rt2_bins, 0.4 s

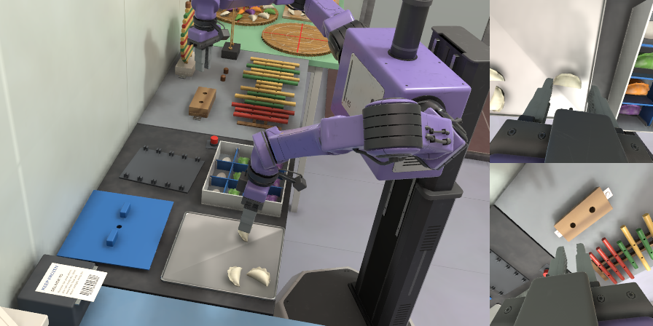R 440 -440 163, 0 0 -100, -77 -64 0, 18. L 420 142 53, 12 -7 -99, -44 -90 1, 57. Base. Camera 726 1117 926, -23 -79 -57, -97 22 9

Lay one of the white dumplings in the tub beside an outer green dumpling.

0 128 128 128 128 128 128 206 129 129 124 128 128 128 101 128 128 128
